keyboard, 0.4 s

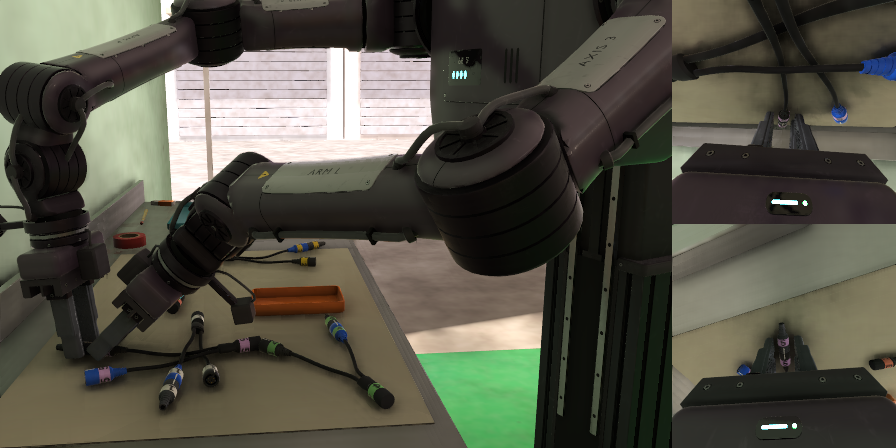R -301 297 708, 11 99 -1, 11 0 99, 29. L -267 295 702, -70 71 8, -11 0 -99, 29. Base. Camera 1136, 0 22 98, 100 0 0

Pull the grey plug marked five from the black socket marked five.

R> f2 L> f2
